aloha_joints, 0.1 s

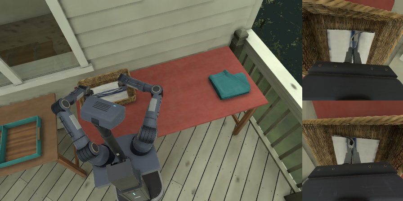R joints 26 80 69 73 -101 71 -47, 662 -123 907, 36 6 -93, -93 -7 -36, 4. L joints 5 56 11 76 -47 35 -58, 659 174 908, 37 -5 -93, 93 1 37, 4. Torso joints 570. Base. Camera -474 -166 2403, 52 -9 -85, -27 -96 -7
[0.086, 0.970, 0.195, 1.321, -0.823, 0.614, -1.013, 0.04, 0.448, 1.390, 1.209, 1.274, -1.770, 1.236, -0.818, 0.04, 0.570, 0.000, 0.000, 0.000]

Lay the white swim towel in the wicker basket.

[0.105, 0.984, 0.210, 1.327, -0.800, 0.647, -1.035, 0.03, 0.453, 1.411, 1.212, 1.270, -1.743, 1.274, -0.831, 0.00, 0.570, 0.000, 0.000, 0.000]
